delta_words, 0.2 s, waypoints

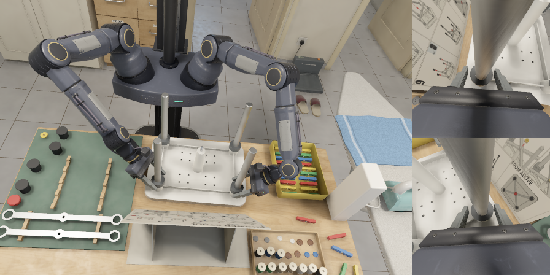R -58 984 544, 65 71 -28, -40 0 -92, 60. L 241 985 531, -71 71 -1, -2 0 100, 60. Base. Camera 1061, 10 79 61, 99 -13 0

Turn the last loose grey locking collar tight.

R left 2 near 1 ccw 24 L left 1 up 1 ccw 24 B500500500
